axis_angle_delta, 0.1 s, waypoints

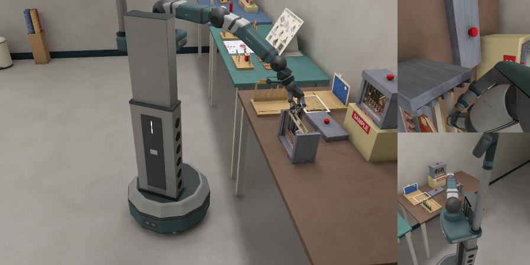R -126 -761 168, -62 -21 -75, 62 -72 -31, 0, tips 19 39 125, 20 53 124, 3 47 118. Base. Camera -1619 -867 974, 78 31 -54, 37 -93 0

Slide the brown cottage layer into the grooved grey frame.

position: 0.0 0.1 -0.4; rotation: -0.71 0.69 -0.13 0.2; thumb: -0.1 2.1 -0.9; index: 0.0 -1.3 -0.6; middle: 0.3 -0.8 -0.6
base: 0.0 0.0 0.0
